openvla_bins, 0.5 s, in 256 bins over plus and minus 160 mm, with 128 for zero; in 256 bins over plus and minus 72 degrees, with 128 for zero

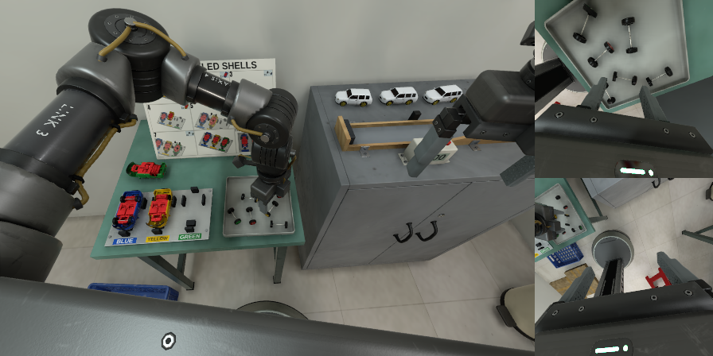R 254 -10 297, 0 58 81, 99 10 -7, 110. L 10 63 638, 0 59 81, 58 -66 48, 58. Camera 619, 0 -58 -81

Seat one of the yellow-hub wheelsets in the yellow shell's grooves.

128 128 128 128 128 128 255 130 132 133 128 127 127 134
